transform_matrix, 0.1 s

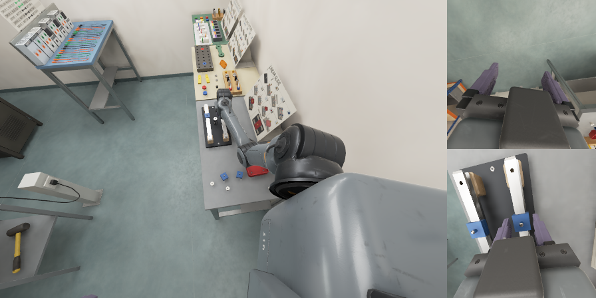R 337 -747 927, 11 -27 -96, -93 -36 -1, 47. L 579 275 968, 0 0 -100, 0 -100 0, 94. Base. Head -77 60. Camera 175 -65 1673, 11 -49 -87, -98 -22 0
right matrix: 0.345 -0.932 0.111 0.337 -0.891 -0.362 -0.273 -0.747 0.295 -0.005 -0.956 0.927; gripper: 0.047
left matrix: 1.000 0.000 0.000 0.579 0.000 -1.000 0.000 0.275 0.000 0.000 -1.000 0.968; gripper: 0.094
base: 0.000 0.000 0.000
head: -1.350 1.050

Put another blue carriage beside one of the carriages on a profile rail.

right matrix: 0.348 -0.931 0.113 0.335 -0.889 -0.366 -0.274 -0.739 0.296 -0.005 -0.955 0.947; gripper: 0.052
left matrix: 1.000 0.000 0.000 0.579 0.000 -1.000 0.000 0.275 0.000 0.000 -1.000 0.969
head: -1.349 1.051
